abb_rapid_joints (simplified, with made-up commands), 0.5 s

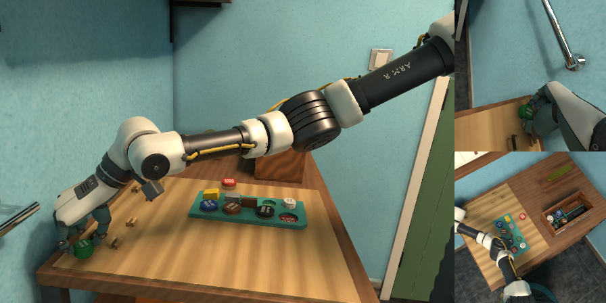R joints 21 50 55 38 -48 -11, 440 -712 41, -8 -24 -97, 96 -29 0, 16, tips 15 24 124, 15 68 125, 6 43 70, -10 40 62, -21 39 56. Torso joints 385. Base. Camera 680 -229 395, -77 -55 -32, -59 81 5
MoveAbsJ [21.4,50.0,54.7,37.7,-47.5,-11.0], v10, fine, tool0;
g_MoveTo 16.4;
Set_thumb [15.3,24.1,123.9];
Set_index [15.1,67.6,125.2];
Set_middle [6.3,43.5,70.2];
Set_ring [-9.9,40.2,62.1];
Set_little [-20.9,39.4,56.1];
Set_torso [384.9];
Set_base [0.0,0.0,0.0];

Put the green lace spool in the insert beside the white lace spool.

MoveAbsJ [19.3,53.0,60.1,39.1,-50.9,-7.8], v60, fine, tool0;
g_MoveTo 1.6;
Set_thumb [15.4,36.0,122.0];
Set_index [16.4,55.7,122.4];
Set_middle [6.4,43.5,64.3];
Set_ring [-9.8,41.4,56.4];
Set_little [-21.2,40.7,52.0];
Set_base [-0.1,0.0,0.0];
